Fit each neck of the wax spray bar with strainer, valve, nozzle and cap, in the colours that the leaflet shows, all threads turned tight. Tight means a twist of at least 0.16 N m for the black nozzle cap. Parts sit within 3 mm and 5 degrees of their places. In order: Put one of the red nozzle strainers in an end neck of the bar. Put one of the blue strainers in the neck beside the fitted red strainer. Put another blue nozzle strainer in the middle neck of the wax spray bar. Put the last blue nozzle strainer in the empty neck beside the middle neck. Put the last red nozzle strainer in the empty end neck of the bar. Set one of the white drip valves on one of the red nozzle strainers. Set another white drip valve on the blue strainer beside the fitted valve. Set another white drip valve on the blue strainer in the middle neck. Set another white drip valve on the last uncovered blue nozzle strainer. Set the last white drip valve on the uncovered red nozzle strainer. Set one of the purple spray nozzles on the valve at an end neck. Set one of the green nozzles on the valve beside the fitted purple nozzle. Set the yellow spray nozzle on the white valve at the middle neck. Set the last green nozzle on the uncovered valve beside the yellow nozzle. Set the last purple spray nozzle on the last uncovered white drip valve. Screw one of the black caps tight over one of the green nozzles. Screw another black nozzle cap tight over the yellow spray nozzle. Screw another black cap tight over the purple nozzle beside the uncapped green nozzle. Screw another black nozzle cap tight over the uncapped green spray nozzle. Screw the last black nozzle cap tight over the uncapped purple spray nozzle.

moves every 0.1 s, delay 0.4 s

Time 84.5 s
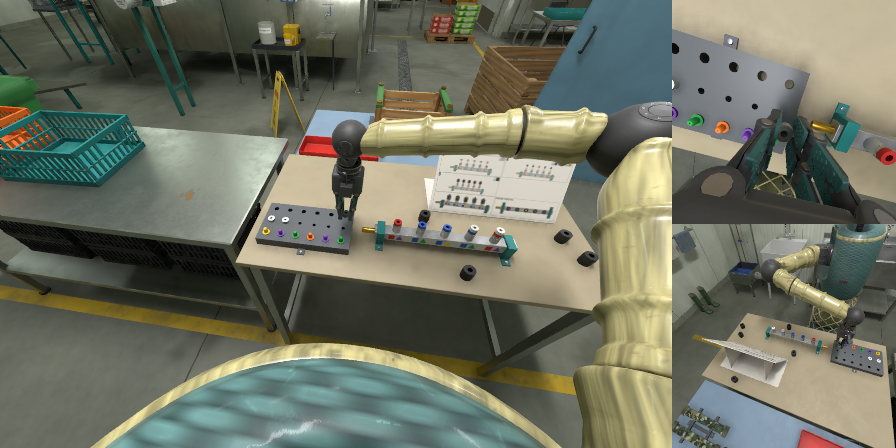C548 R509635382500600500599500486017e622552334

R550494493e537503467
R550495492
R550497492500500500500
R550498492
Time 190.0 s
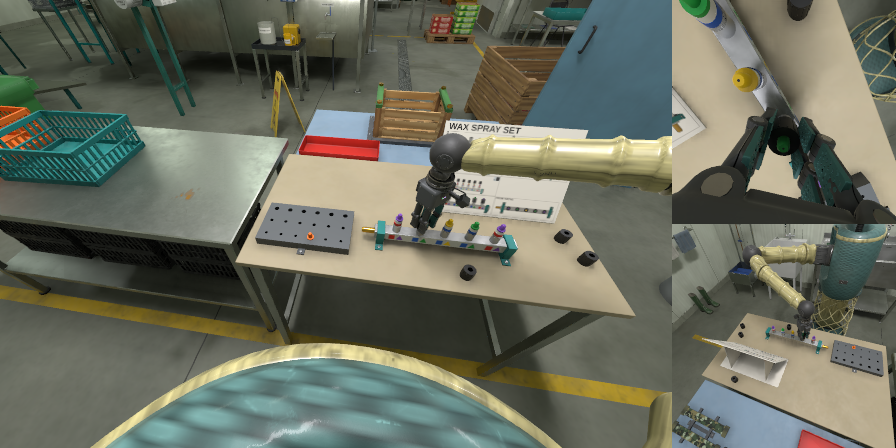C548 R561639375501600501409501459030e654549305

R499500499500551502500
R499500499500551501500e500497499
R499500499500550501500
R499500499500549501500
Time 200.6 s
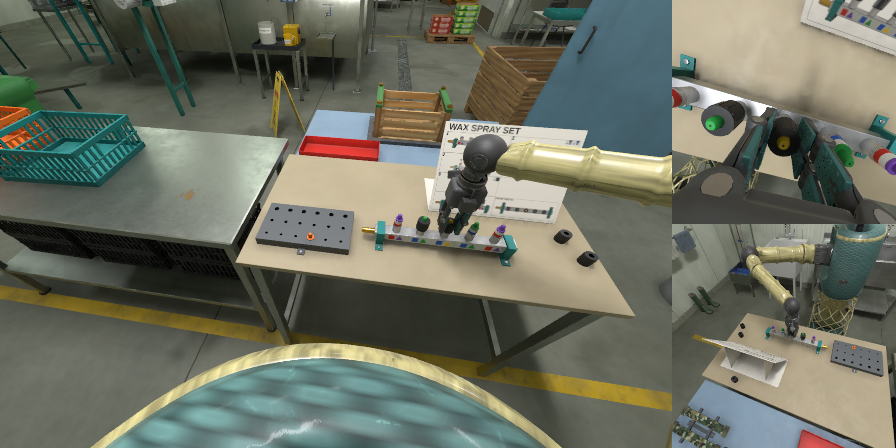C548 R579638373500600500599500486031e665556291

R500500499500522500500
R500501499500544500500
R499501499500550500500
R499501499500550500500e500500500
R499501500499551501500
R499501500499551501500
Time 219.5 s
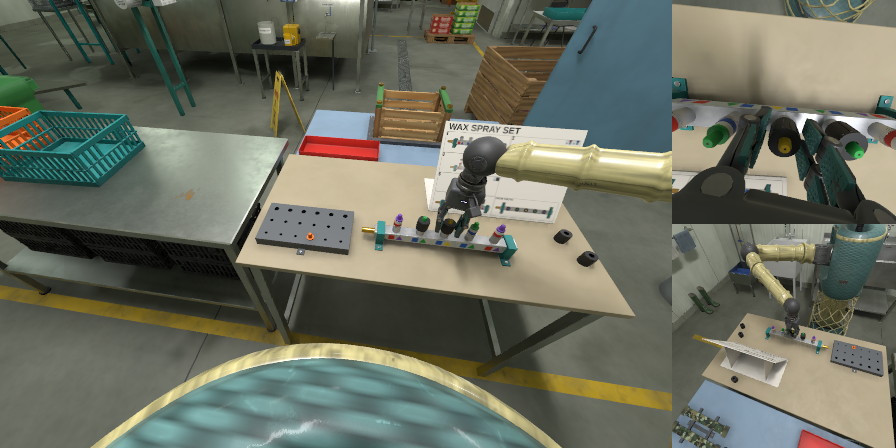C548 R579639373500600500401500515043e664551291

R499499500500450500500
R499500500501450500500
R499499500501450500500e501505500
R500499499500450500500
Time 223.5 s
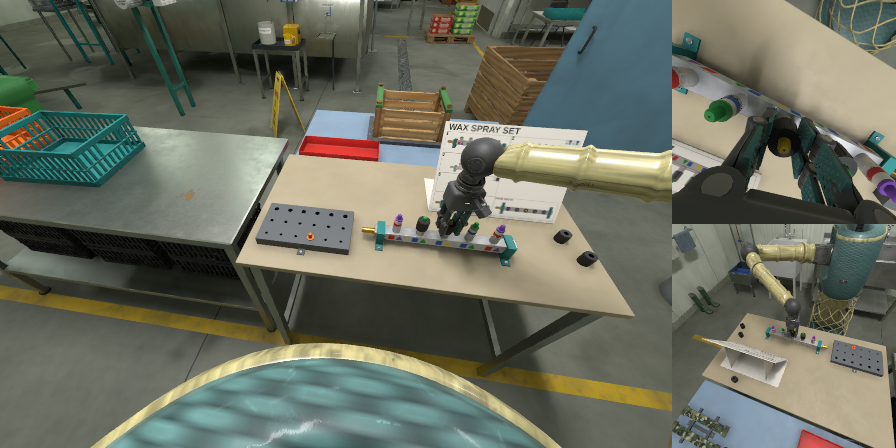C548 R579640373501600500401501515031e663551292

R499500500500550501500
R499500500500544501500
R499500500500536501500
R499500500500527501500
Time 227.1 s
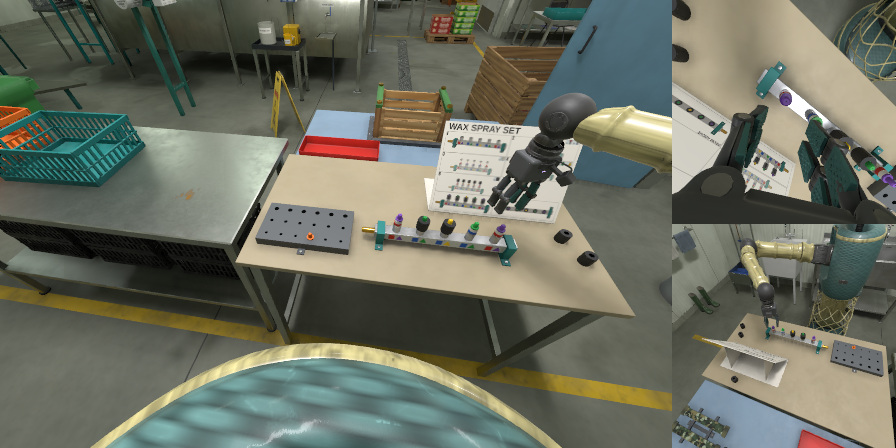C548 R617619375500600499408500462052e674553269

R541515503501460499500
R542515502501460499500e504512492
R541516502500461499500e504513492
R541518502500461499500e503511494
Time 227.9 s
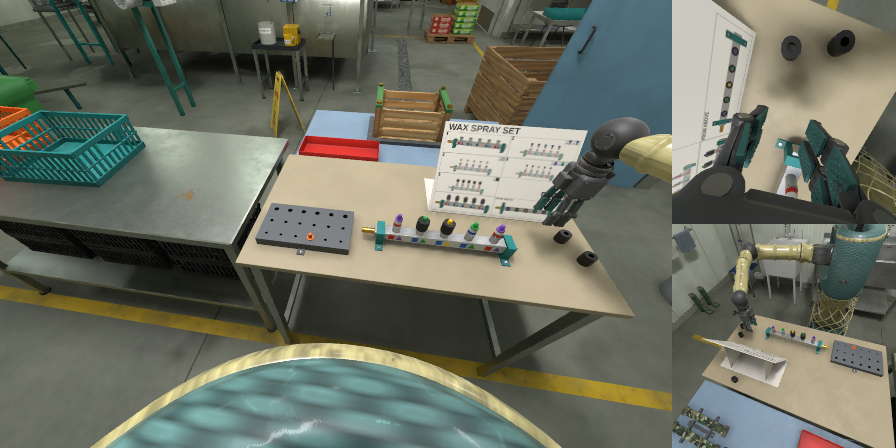C548 R655633378500600499503499400052e679563260

R529518502501457499500
R520514502501456499500
R511508501501467499500
R503503500
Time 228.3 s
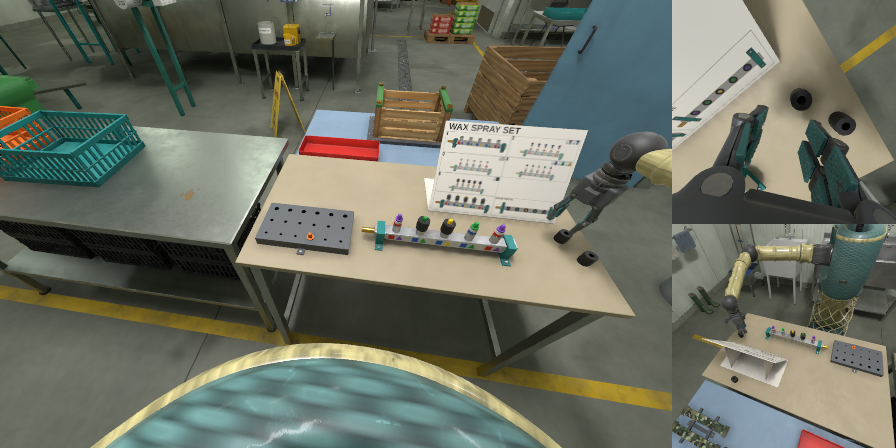C548 R673642379499600500561500420052e679565259

R499500500500497499500
R498499500
hold
hold
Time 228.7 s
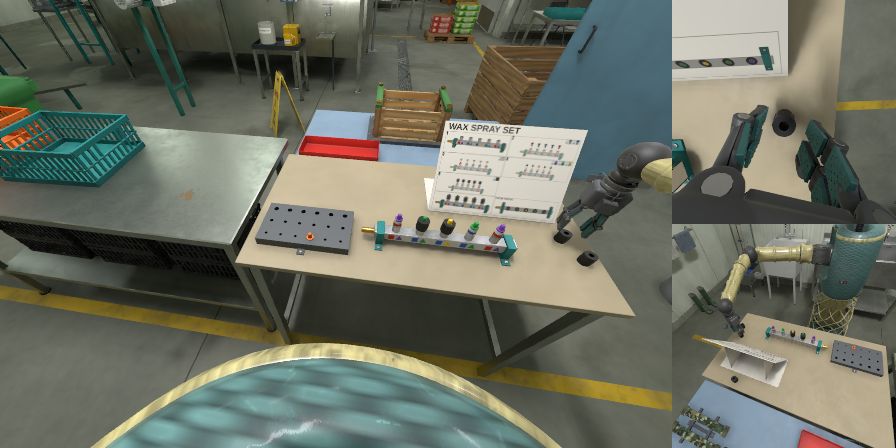C548 R679646380500600500590500456052e679566260

R500501499
R500507499
R500514500
R499517500
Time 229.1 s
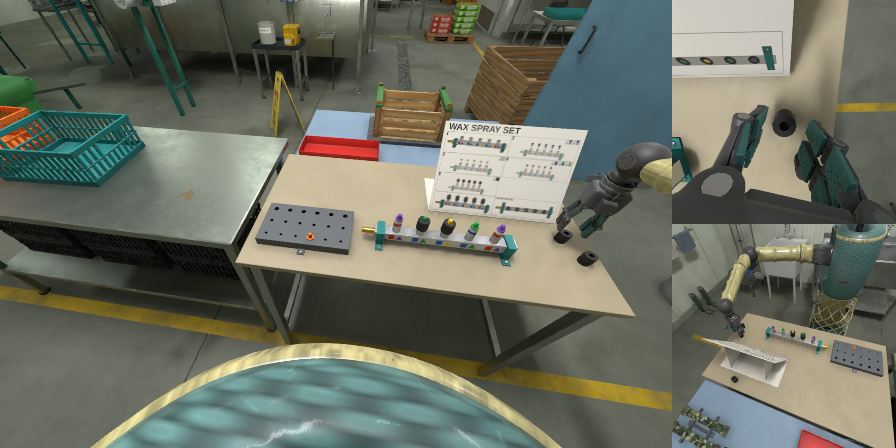C548 R679646380500600500590500456052e679566260

R499517500
R499515500
R499513500
R499507500
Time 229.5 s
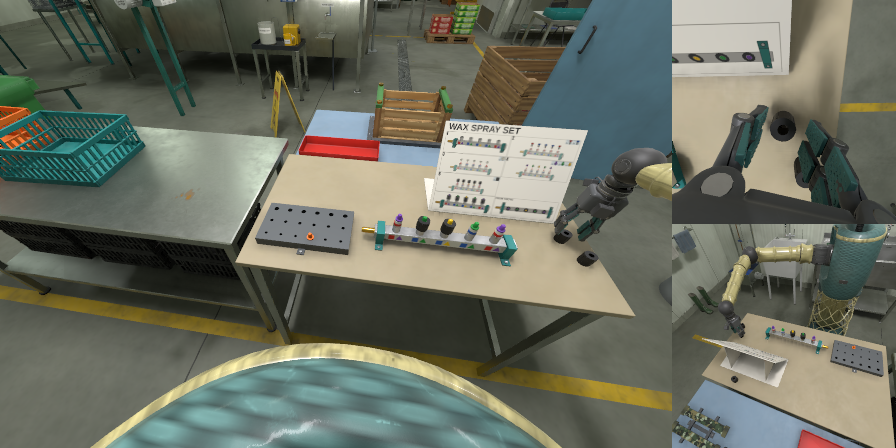C548 R679652380500600500590500456052e679568261

hold
hold
R499498499500501500468
hold
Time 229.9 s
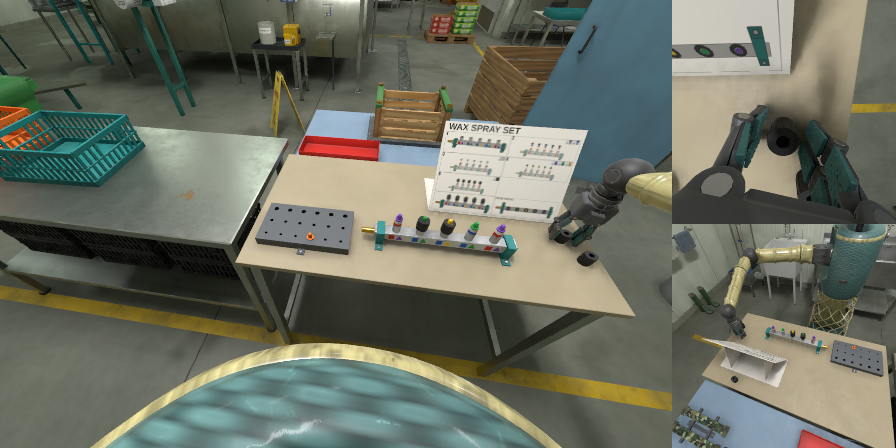C548 R679658380500600500590500456052e679569262

hold
hold
hold
hold
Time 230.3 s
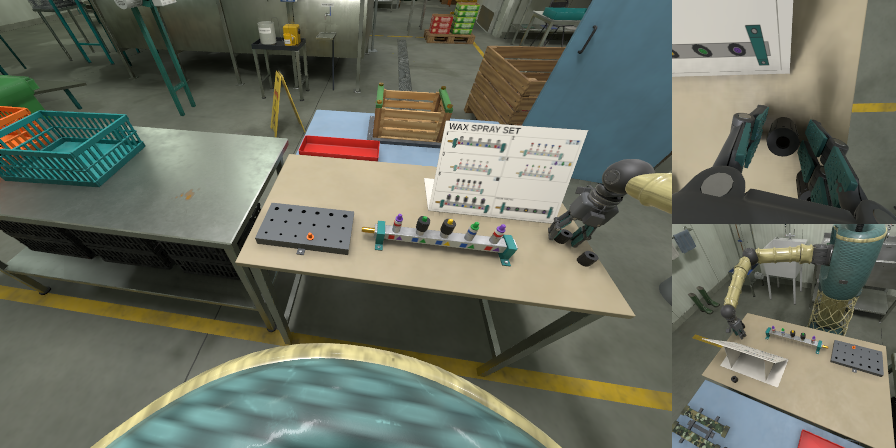C548 R679657379500600500590500456036e679569262

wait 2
R499496500
R497491500500499500500
R486483498500498500500
R474476495500496500500
R464472493500495500500e502496491
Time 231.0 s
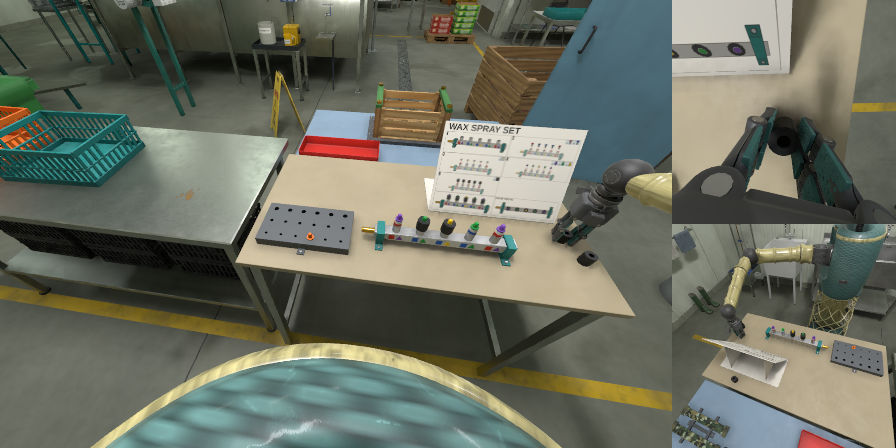C548 R679657379500600500590500456031e679569262

R458472493500496500500e502498492
R456474493500496501500e501495495
R457475493499495501500e500491497
R457477493499495501500e499493501
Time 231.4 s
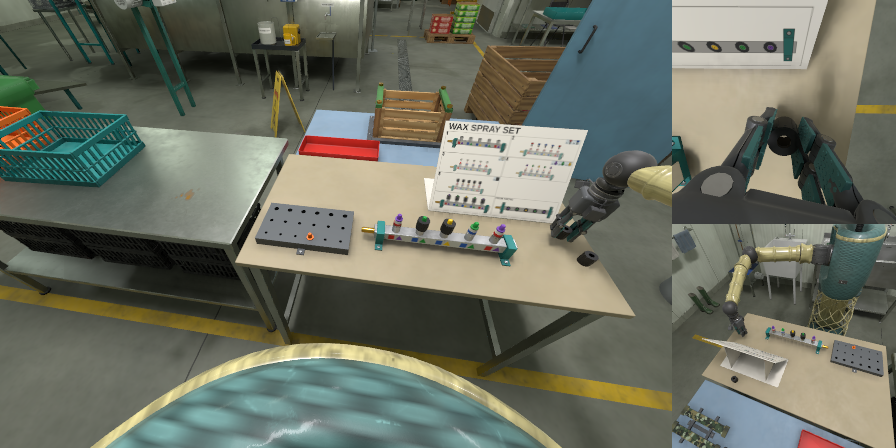C548 R669647378500600500592500460031e679566259

R456477493499495500500e499494502
R455478493499496500500
R454479492500496501500
R453480492500495501500
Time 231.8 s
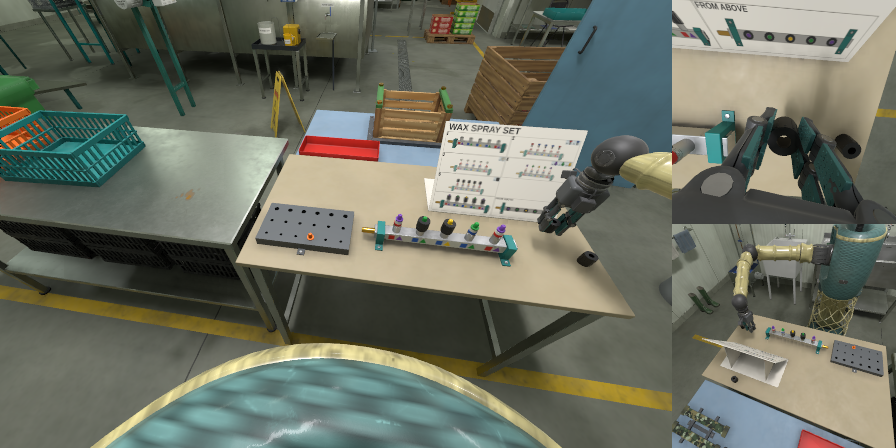C548 R650637374500600501594500467031e680564257

R454483492499495501500
R456491493499496500500
R461499494500496500500
R476508496500495501500
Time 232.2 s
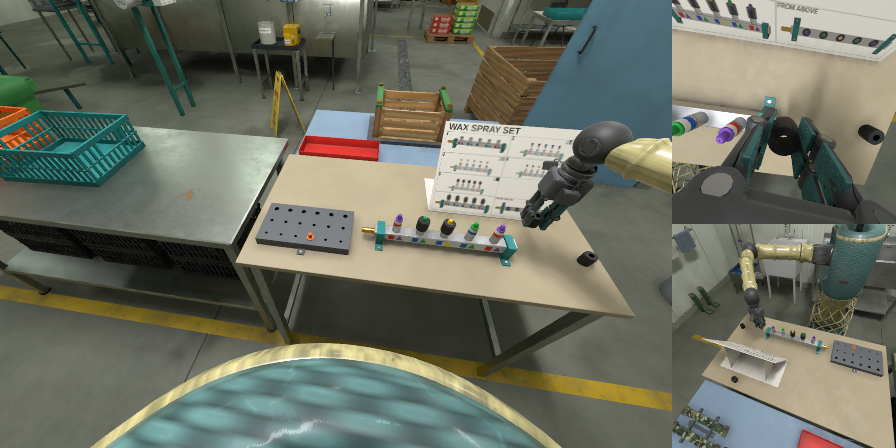C548 R631627371500600501596500473031e679561259

R492513499499495501500
R500513500500496501500
R500509500500496500500
hold
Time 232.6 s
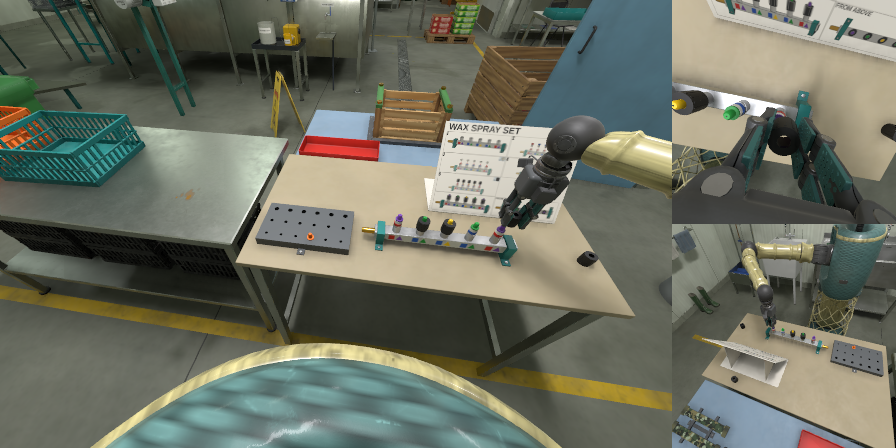C548 R615627368500600501598500480031e677558264

R499500500
hold
hold
hold
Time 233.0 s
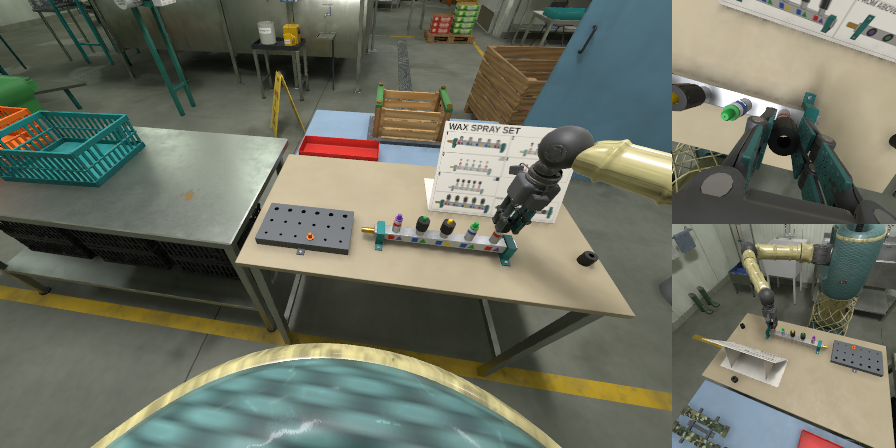C548 R615631368500600500599500486031e677559265

hold
hold
R499501500
R499502500
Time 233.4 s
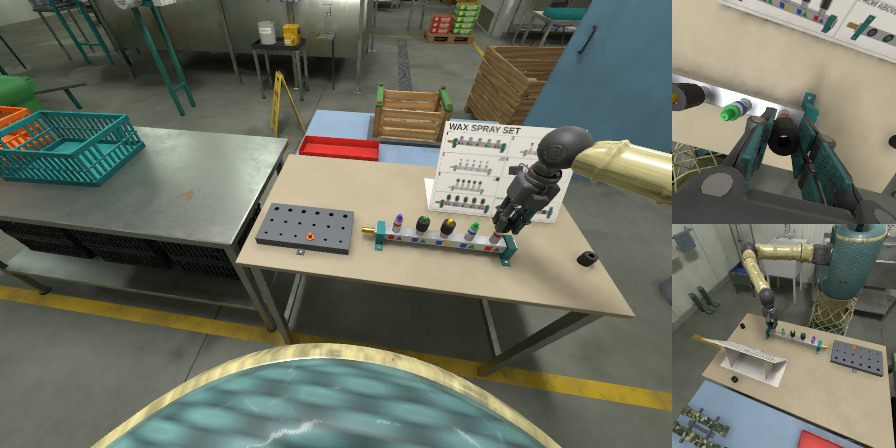C548 R615631368500600500599500485031e677559265

R499504500
R499505500
R499505500
R499504500
R499504500
R499505500
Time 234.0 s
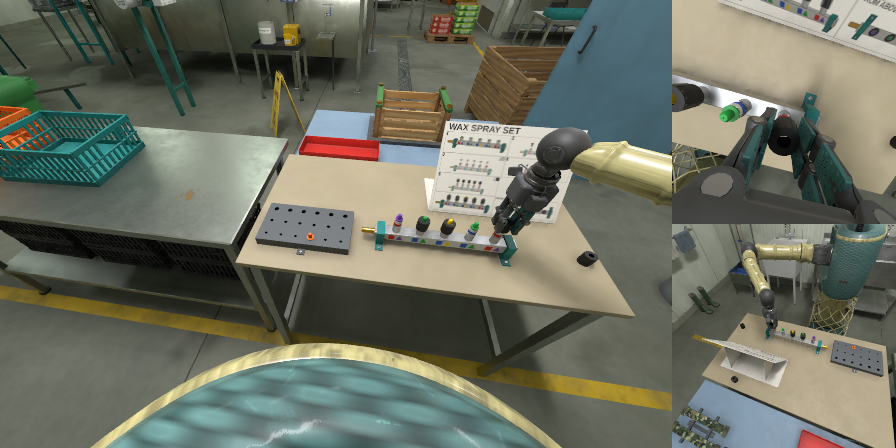C548 R615632368500600500599500485031e677560265

R499505500
R500504500
R500504499
R500505499
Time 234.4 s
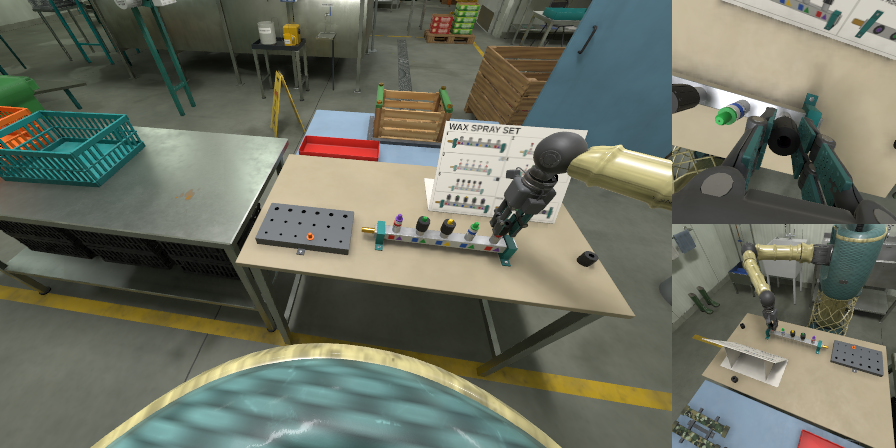C548 R615635368500600500599500486031e677560265

R500505500e501505499
R499504500
R500502500
R500500500
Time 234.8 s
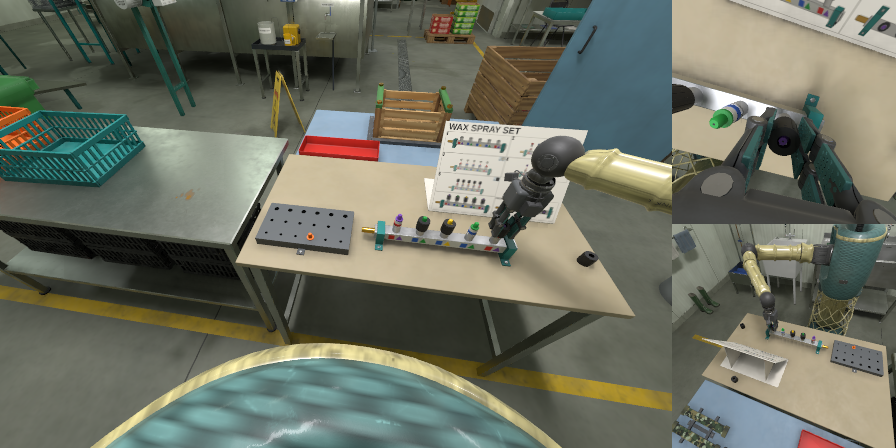C548 R615637368500600500599500486031e677561265

hold
hold
hold
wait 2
R500500500500521500500
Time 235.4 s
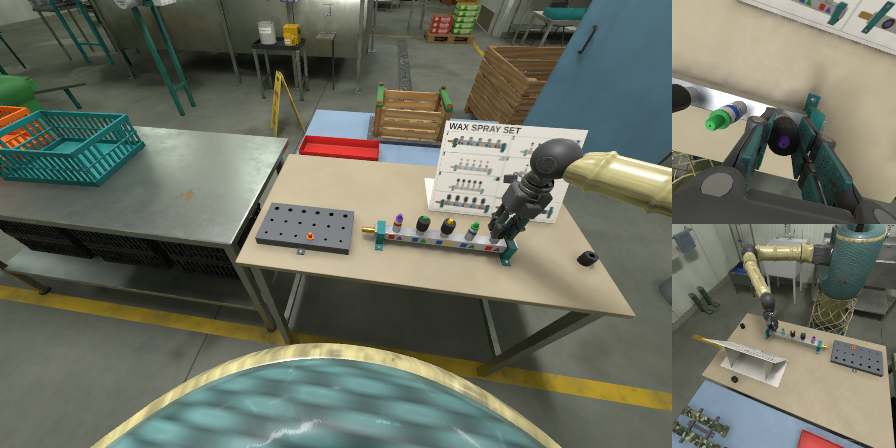C548 R615638368500600500599500486031e677561265

R500501500500542500500
R500501500500549500500
R500501500500550500500
R500501500500550501500
R500501500500550501500e500502500
R500501500499550500500
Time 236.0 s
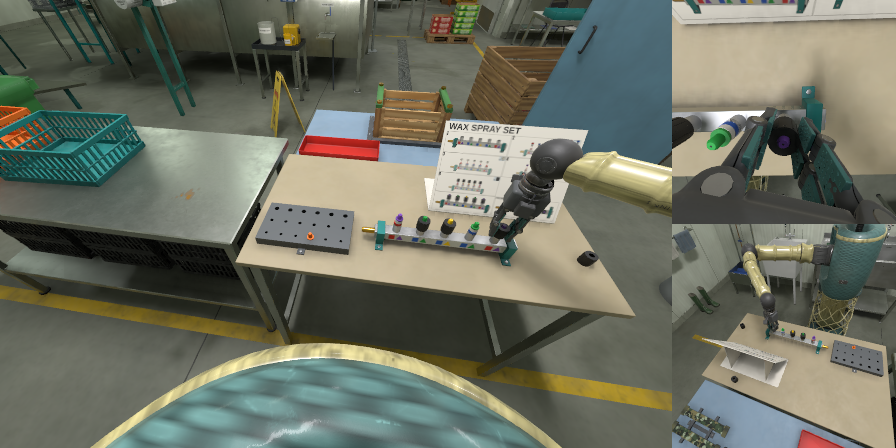C548 R615638368500600500580500440031e677561265

R500501500499549501500
R500501500500549501500
R500501500499550501500e500501500
R500501500499550501500
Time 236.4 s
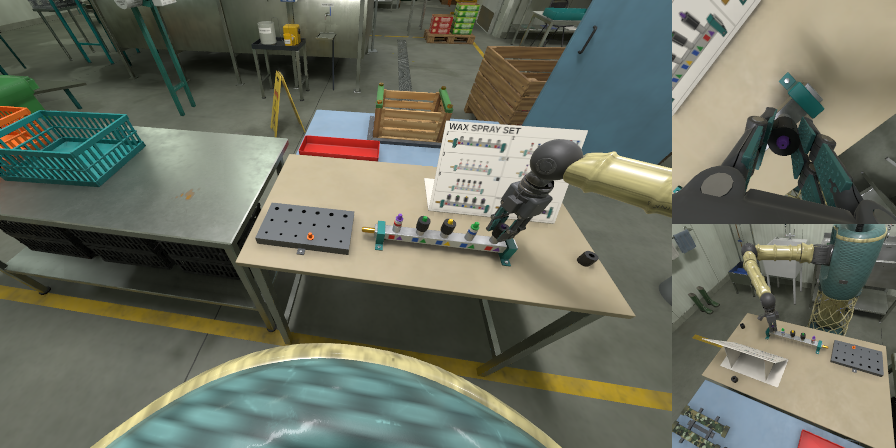C548 R615638368500600500517500401031e677561265

R500501500499550501500
R500501500499550501500
R500501500499550501500e501502499
R500501500499550501500
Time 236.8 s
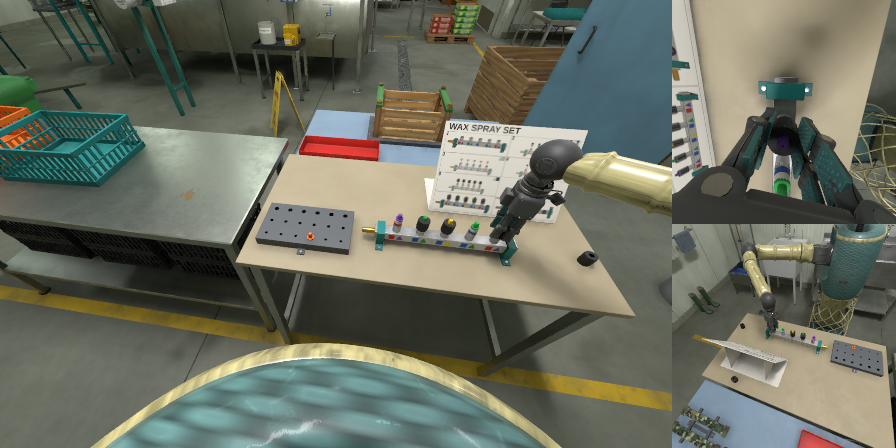C548 R615638368501600501445501417031e677560265

R500501500499549502500
R500501500500549502500
R500501500500550502500
R500501500500550502500e501502498
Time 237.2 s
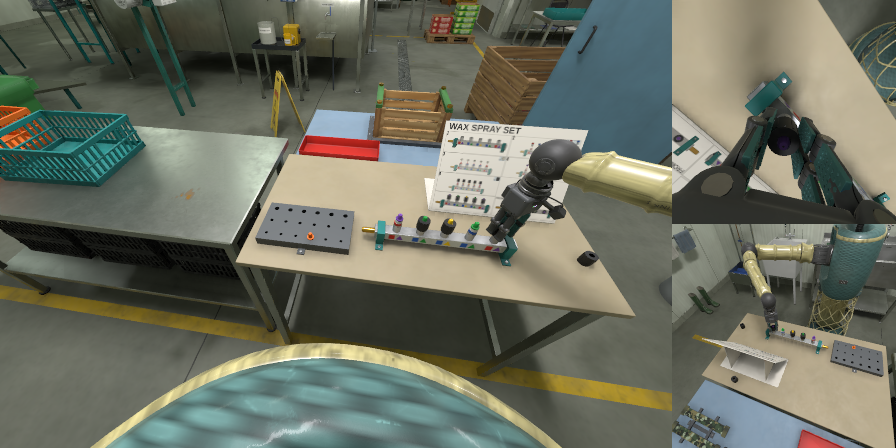C548 R615638368501600500402501478031e677560266

R500501500500550501500
R500501500500549501500
R500501500500549501500
R500501500500549501500e501502498
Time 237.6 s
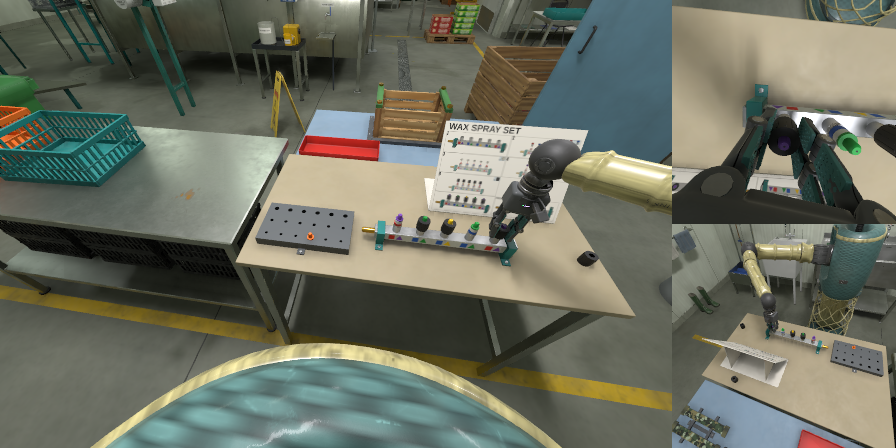C548 R615638368501600500414501551031e677559266

R500501500500550501500
R500501500500550501500
R500501500500549501500
R500501500500548501500e500501499
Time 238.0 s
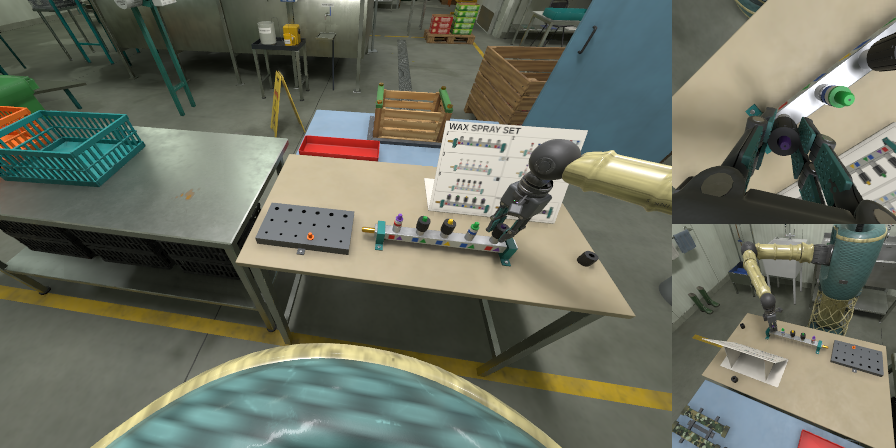C548 R615638368501600499472501596031e677558266

R500501500500535501500
hold
R500501500500503500500
hold
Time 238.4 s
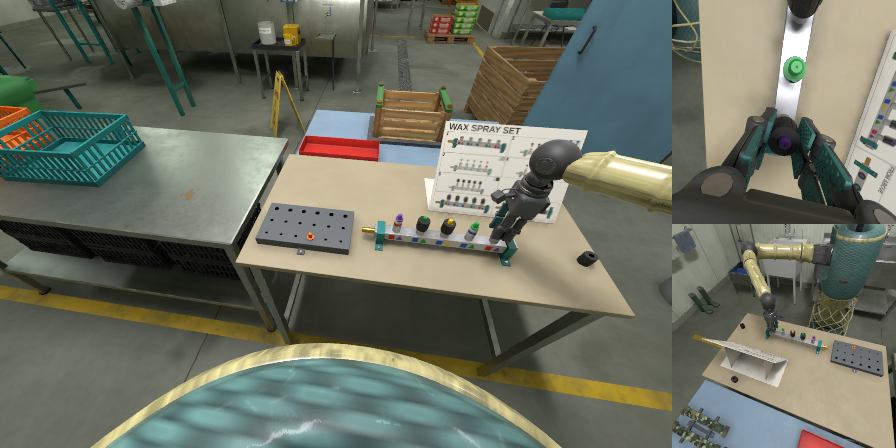C548 R615638368500600500546500589031e677558266

hold
R500500500
hold
hold
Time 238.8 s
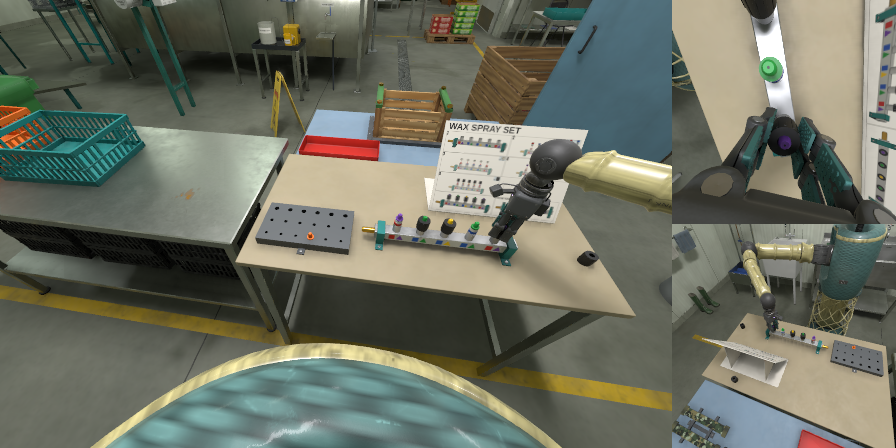C548 R615638368500600500557500582031e677558266

hold
hold
R500500500500500500500
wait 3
R500500500500500500512
hold
hold
R499499500500499500500
R498499500500492500500
R499500500500475500500
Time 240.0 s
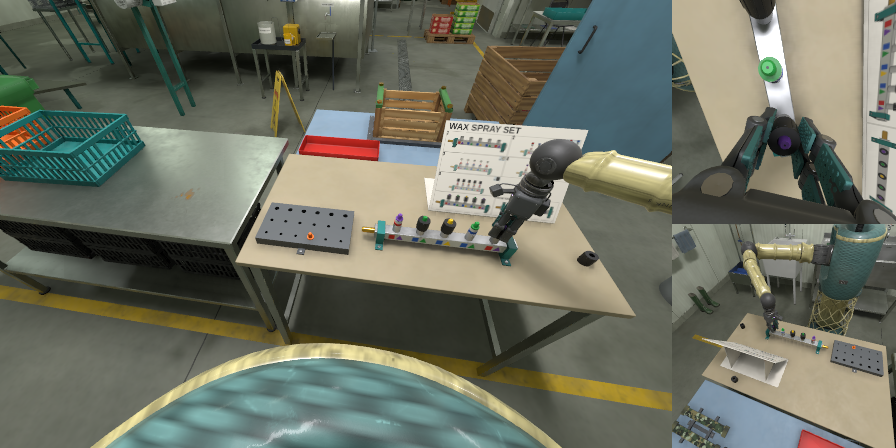C548 R615638368500600500558500582043e677558266

R499501500500460500500
R499500500500454500500
R499500500501452500500
R500500500501451500500e501506499
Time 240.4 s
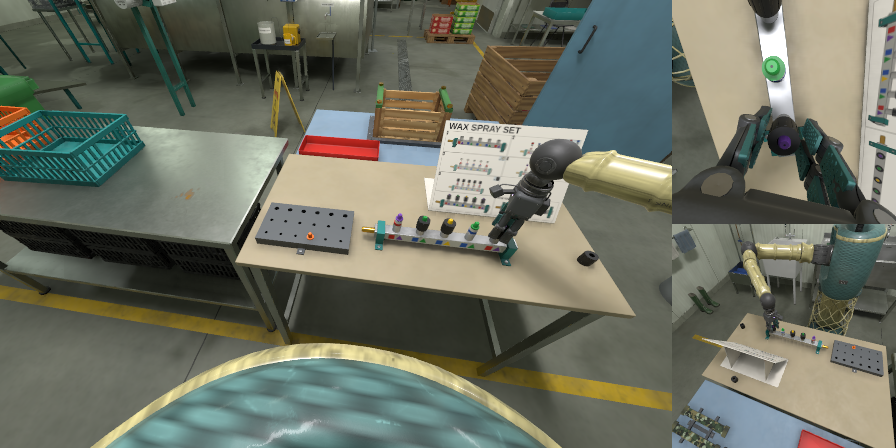C548 R615638368500600500542500591043e677557266

R500499499500451500500
R500500500500452500500
R499499500501452500500
R499499500501451500500
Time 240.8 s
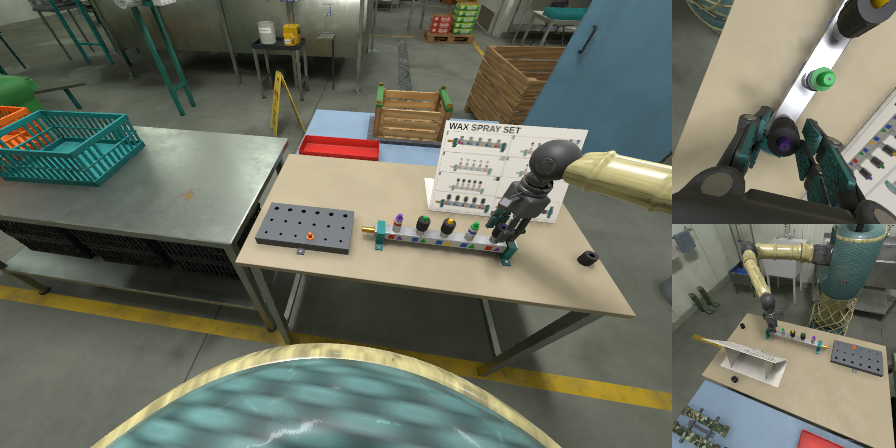C548 R615638368500600500471500596043e677558266

R499499500501451500500
R499500500500451499500e500502501
R499500500500451499500
R499500500501451500500
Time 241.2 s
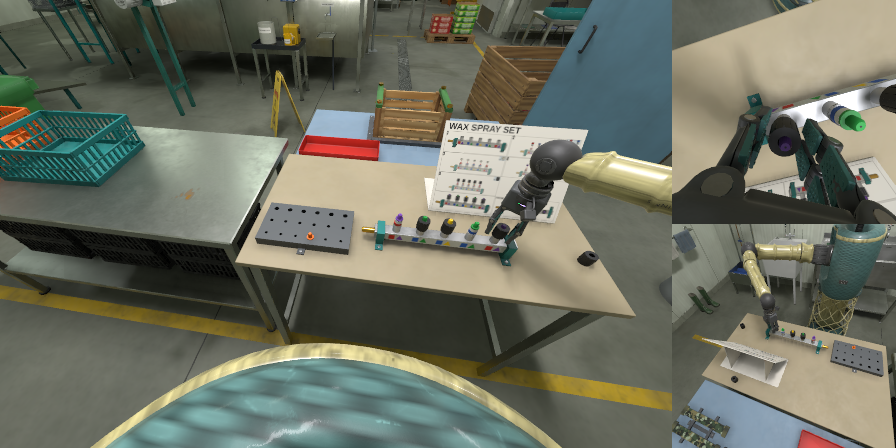C548 R615638368500600500413500550043e677559265

R500499500501451500500
R500499499500451500500e501503499
R499499500500451500500
R499500500501451500500
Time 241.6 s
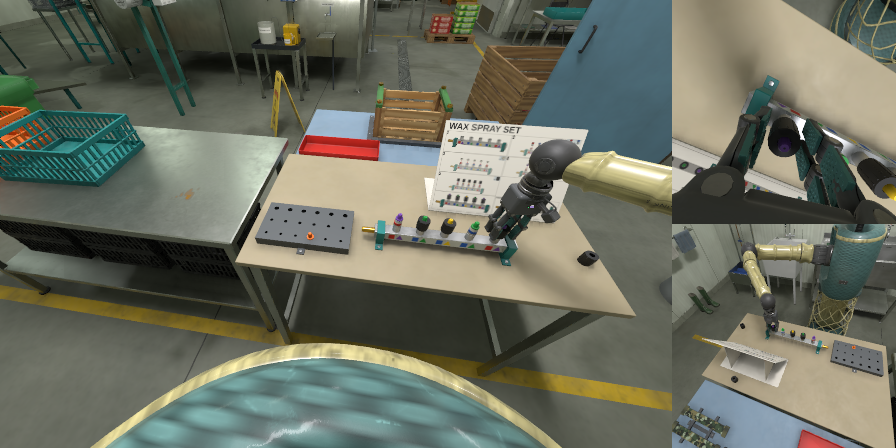C548 R615638368500600500403500477043e677559265

R500500500501452500500
R500500500500452500500
R499500500500451499500e500503501
R499499500501451499500
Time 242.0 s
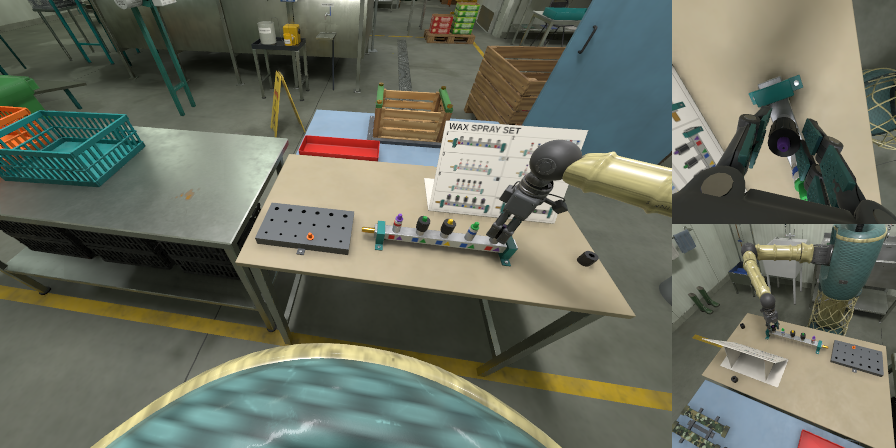C548 R615638368500600500445500417043e677560265

R499499500501451500500
R499499500500451500500
R499500500500454500500
R500500500500470500500
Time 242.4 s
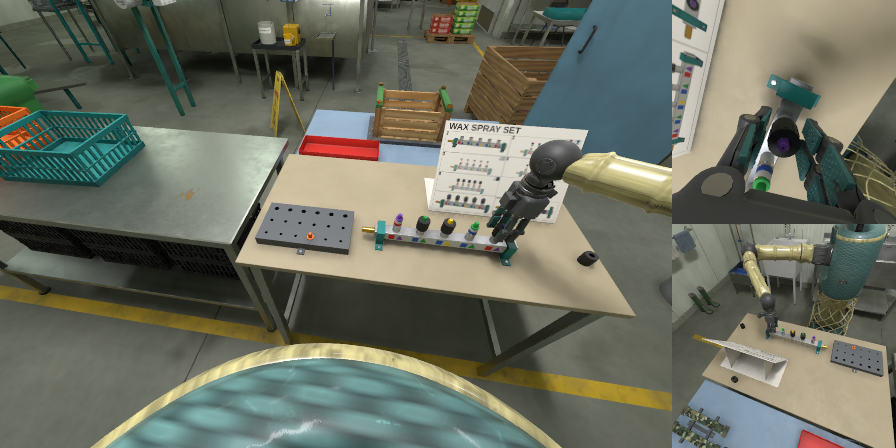C548 R615638368500600500516500401043e677560265

R500500500500489500500
hold
R499499500500500500477
hold
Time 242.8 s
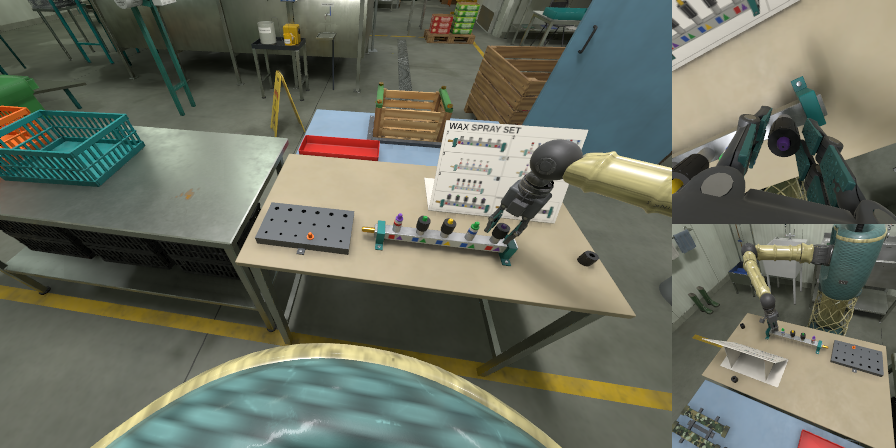C548 R615638368500600500571500430043e677560265

hold
hold
R499500499500503500500
R499500499500519500500e501502498
